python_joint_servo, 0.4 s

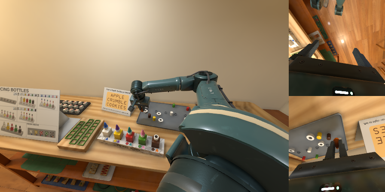R joints 97 74 -106 110 -113 85 -76, 439 -432 110, 17 -34 -93, 90 43 1, 13. L joints 114 48 -85 126 -63 98 -99, 316 156 280, 0 0 -100, 0 100 0, 110. Torso joints 390. Base. Head -48 31. Camera 89 -66 520, 57 -63 -52, -74 -67 0
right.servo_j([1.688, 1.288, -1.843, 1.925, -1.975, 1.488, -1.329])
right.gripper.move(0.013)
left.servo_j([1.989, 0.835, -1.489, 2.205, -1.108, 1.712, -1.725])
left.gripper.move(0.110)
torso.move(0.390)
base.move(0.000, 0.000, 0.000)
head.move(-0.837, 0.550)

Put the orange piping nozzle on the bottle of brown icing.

right.servo_j([1.714, 1.256, -1.762, 1.985, -1.810, 1.778, -0.748])
right.gripper.move(0.000)
